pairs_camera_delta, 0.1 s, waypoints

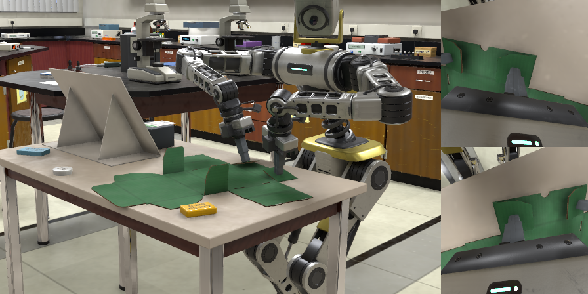R 75 32 1828, 29 95 11, 56 -8 -82, 0. L 164 63 1692, 3 86 51, 47 44 -77, 0. Base. Camera 454, 1 -98 -22

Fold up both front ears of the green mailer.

R: position x=+1 y=+7 z=+0 rotation rx=-0.1 ry=+0.0 rz=+1.2 | L: position x=-1 y=+6 z=+4 rotation rx=-1.1 ry=-0.4 rz=+0.7 | base forward=+0 left=+0 turn_left=+0.0
